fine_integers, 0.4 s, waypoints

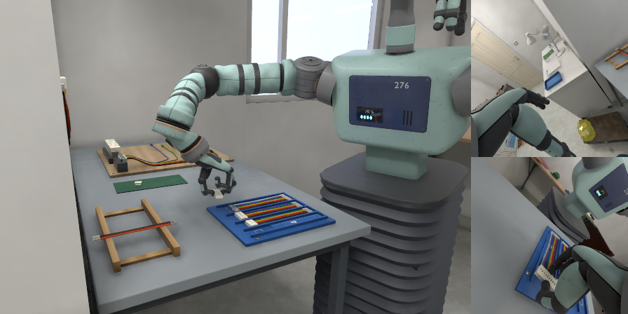R 465 -236 42, 0 0 -100, -85 53 0, 6, tips 15 25 90, 15 50 91, 6 37 54. L 428 178 386, 0 0 -100, -100 0 0, 81, tips 13 10 103, 18 -89 104, 3 -90 105. Base. Camera 980 292 330, -71 -65 -25, -68 74 0
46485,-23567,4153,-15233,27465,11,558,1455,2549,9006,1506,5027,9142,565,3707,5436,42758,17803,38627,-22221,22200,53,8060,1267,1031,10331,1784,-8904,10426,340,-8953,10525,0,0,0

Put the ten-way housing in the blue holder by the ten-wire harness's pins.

46983,-21811,2663,-17976,25762,12,0,1460,2798,8899,1510,4688,8999,563,3709,5427,42748,17835,38620,-22219,22203,45,8060,1267,1031,10331,1784,-8904,10426,340,-8953,10524,-6,2,0
